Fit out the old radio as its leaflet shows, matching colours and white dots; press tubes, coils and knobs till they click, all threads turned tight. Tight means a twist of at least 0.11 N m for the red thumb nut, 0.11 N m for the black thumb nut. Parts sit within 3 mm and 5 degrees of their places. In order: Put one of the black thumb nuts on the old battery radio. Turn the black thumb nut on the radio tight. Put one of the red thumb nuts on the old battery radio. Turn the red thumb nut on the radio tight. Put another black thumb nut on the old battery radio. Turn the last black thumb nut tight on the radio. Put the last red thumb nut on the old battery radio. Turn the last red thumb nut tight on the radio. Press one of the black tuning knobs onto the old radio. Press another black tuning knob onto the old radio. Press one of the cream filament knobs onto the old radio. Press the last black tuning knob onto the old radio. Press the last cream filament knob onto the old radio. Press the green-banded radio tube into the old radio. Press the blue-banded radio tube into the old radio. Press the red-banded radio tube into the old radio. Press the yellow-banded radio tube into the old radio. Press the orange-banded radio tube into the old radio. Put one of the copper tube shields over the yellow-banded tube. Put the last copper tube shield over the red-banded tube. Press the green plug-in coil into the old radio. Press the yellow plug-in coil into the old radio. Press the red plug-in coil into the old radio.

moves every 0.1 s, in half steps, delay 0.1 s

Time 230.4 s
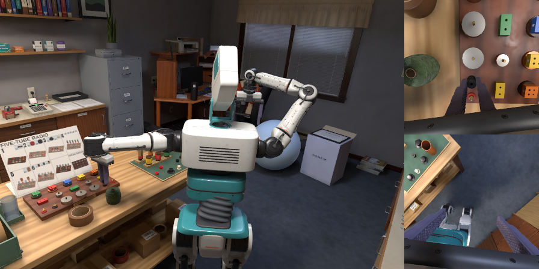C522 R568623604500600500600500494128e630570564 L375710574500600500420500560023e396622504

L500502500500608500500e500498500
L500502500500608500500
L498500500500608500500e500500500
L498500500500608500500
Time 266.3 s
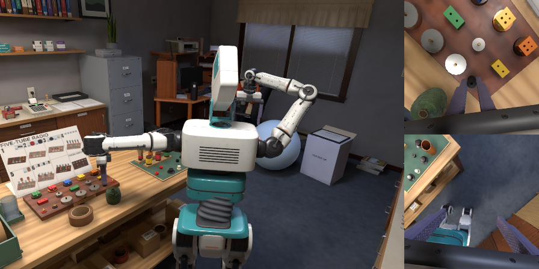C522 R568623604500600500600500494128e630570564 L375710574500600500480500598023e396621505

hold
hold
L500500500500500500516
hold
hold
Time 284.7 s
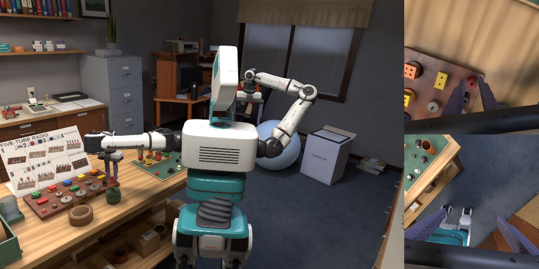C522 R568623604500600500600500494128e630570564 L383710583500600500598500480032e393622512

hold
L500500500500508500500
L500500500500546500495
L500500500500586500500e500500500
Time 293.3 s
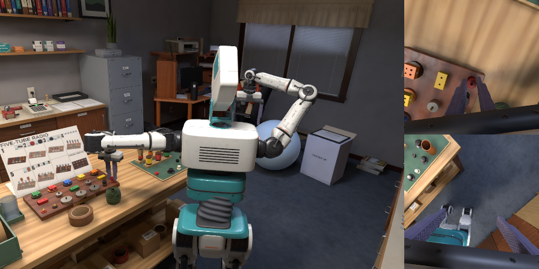C522 R568623604500600500600500494128e630571564 L383710583500600500598500480022e393621512

hold
L500500500500524500500e500504500
L500500500500568500500
L500500500500598500500e500502500
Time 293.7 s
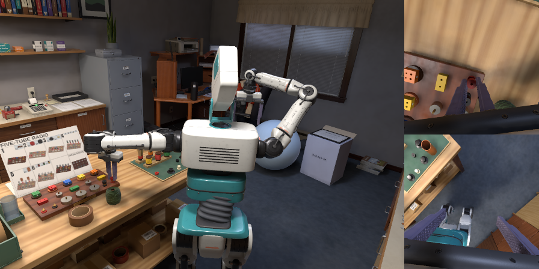C522 R568623604500600500600500494128e630571564 L383710583500600500594500466022e393622512

L500500500500606500500
L500500500500608500500e500502500
L500500500500608500500
L500500500500608500500
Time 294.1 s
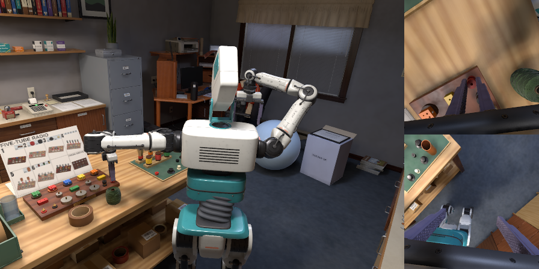C522 R568623604500600500600500494128e630571564 L384710583500600500540500408022e393622512

L498500500500608500500e498502504
L498500500500608500500
L498500500500608502500
L498500500500608502500e500500502
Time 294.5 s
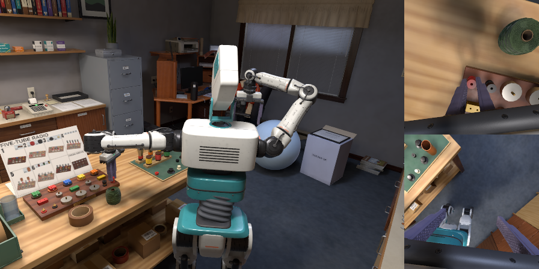C522 R568623604500600500600500494128e630570564 L384710583500600500460500408022e393621512

L500500500500608500500
L500500502500608500500e500506498
L500500502500608500500
L500500502500606500500
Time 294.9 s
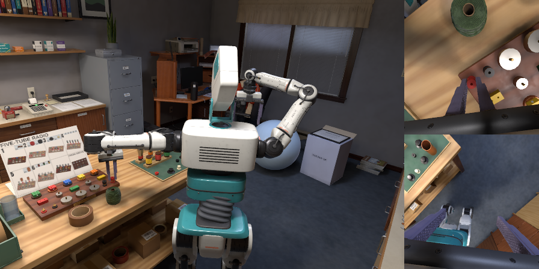C522 R568623604500600500600500495128e630570564 L383711583500600500406500467022e393622512

L500500502500606500500e500500500
L500500502500608500500
L500500502500608500500
L500500502500608498500e500500498
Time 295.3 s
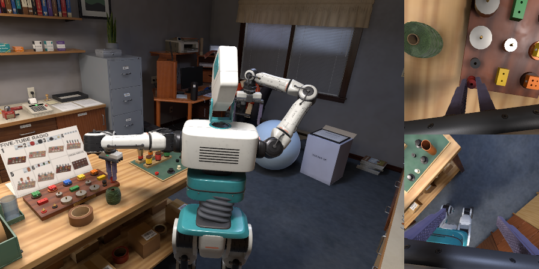C522 R568623604500600500600500494128e630571564 L383711583500600500411500546022e393621512

L500500502500608498500
L500500502500608500500
L500500500500608500500e500502500
L500500500500608500500
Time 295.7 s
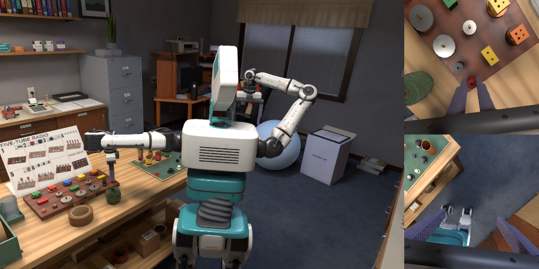C522 R568623604500600500600500494128e630570564 L383711583500600500474500597022e393621512

L500500500500608500500
L500498500500608500500e500502500
L500498500500606500500
L500498500500606500500
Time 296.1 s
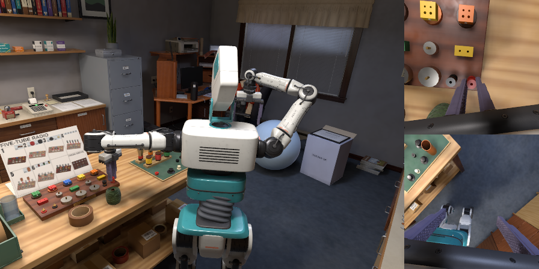C522 R568623604500600500600500494128e630570564 L383711583500600500553500585022e393621512

L500498500500608500500e500502500
L500498500500584500500
L500498500500540500500
hold
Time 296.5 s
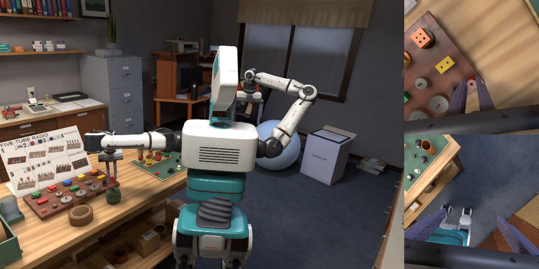C522 R568623604500600500600500494128e630571564 L383711583500600500594500533022e393621512

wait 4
L500496500
hold
hold
L500496500500500500510
hold
hold
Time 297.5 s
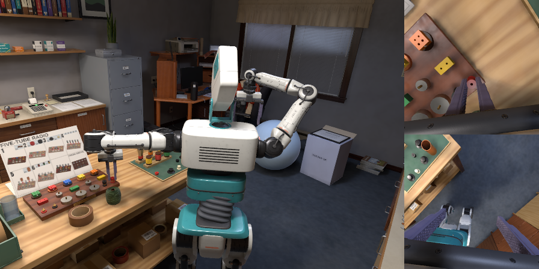C522 R568623604500600500600500494128e630571564 L383711583500600500595500532022e393621512

hold
L500502500500476500500
L500502500500432500500
L502500500500402500500e500502500
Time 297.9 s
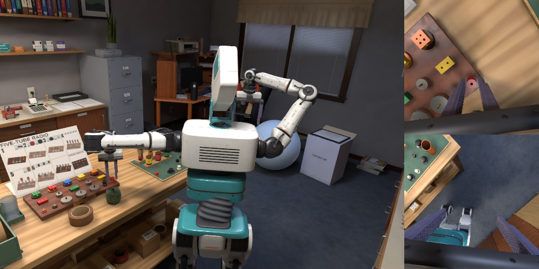C522 R568623604500600500600500494128e630571564 L383710583500600500592500539032e393621512

L502500500500394500500
L500500500500392500500e500504498
L500500500500392500500
L500500500500392500500
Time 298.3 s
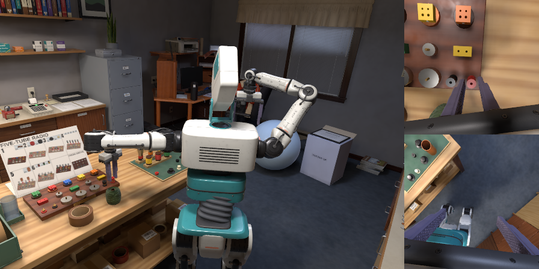C522 R568623604500600500600500494128e630570564 L383710583500600500538500592032e393621512

L500500498500392498500e500504500
L500500500502392500500
L500500500500394500500
L500500500500394500500e500500500
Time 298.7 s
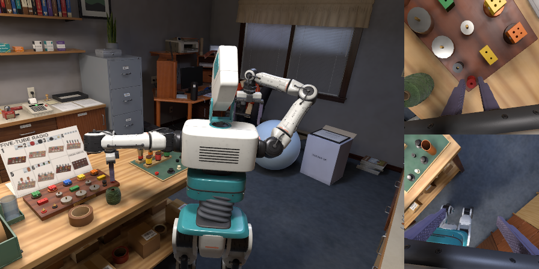C522 R568623604500600500600500494128e630570564 L383710583500600500458500591032e393621512

L500500500500392500500
L500500500500392500500e501502494
L500500500500392500500
L500500500500392500500e500506498
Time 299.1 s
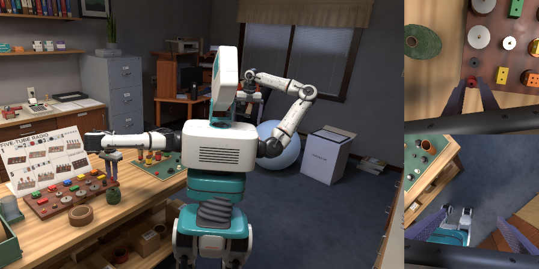C522 R568623604500600500600500494128e630571564 L383710583500600500405500531032e393621512

L500500500500394500500
L500500500500394500500
L500500500500392500500e500502500
L500500500500392502500
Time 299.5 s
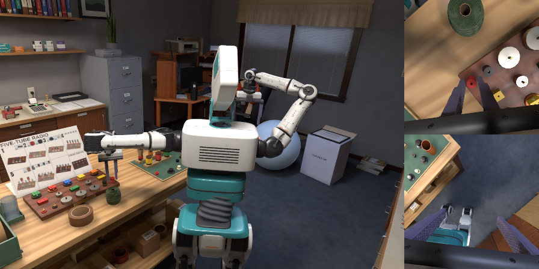C522 R568623604500600500600500494128e630570564 L383710583500600500412500452032e393621512

L500500500500392500500
L500500500500392500500e500504500
L500500500500394500500
L500500500500394500500
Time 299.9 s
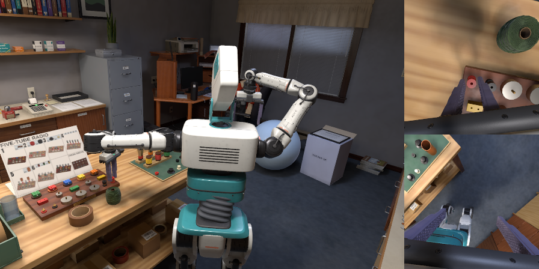C522 R568623604500600500600500494128e630571564 L383710583500600500476500403032e393621512

L500500500500392500500e500504498
L500500500500392500500
L500500500500392500500
L500500500500392500500e500500500
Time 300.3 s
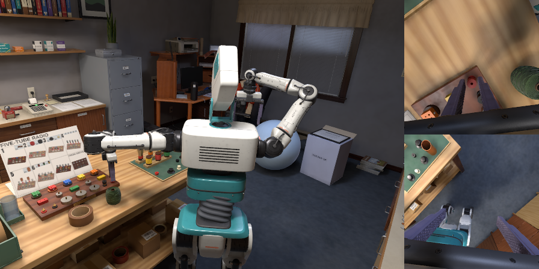C522 R568623604500600500600500494128e630570564 L383710583500600500555500416032e393622512

L500500500500392500500
L500500500500418498500
L500500500500462498500
L500500500500490500500
